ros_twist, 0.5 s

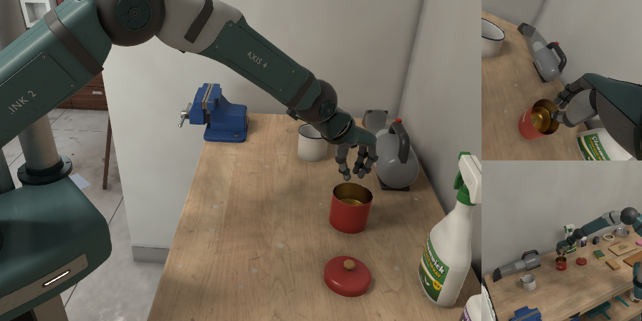R 216 700 935, 2 9 -100, 24 97 9, 13, tips 15 33 124, 24 61 125, 7 61 125. Camera 633 34 1434, -65 55 -53, 64 77 1

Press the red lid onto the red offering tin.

twist: {linear: {x: 0.095, y: -0.116, z: 0.005}, angular: {x: 0.29, y: -0.09, z: -0.18}}
gripper: {position: 0.031}
thumb: {thumb_x: 0.001, thumb_y: -0.019, thumb_z: 0.000}
index: {index_x: 0.000, index_y: 0.018, index_z: 0.000}
middle: {middle_x: 0.000, middle_y: 0.019, middle_z: 0.001}
